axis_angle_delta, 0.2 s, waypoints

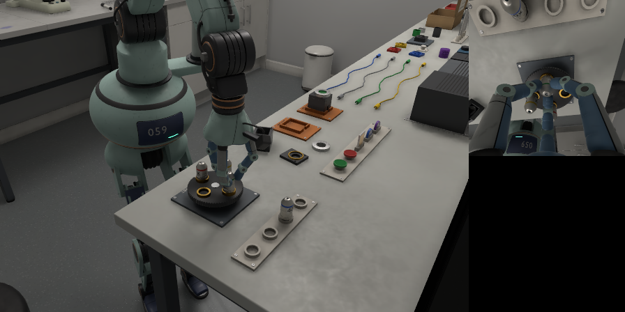R 507 -19 77, 0 0 -100, -28 -96 0, 19, tips 0 -17 146, 16 5 145, -14 11 145. Base. Camera 1077 -341 529, -73 43 -53, 50 86 0

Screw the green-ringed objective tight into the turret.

position: 0.0 0.0 0.0; rotation: -0.13 0.11 -0.99 0.3; gripper: 1.9; thumb: 0.0 -0.2 0.0; index: 0.2 0.1 0.0; middle: -0.1 0.1 0.0
base: 0.0 0.0 0.0
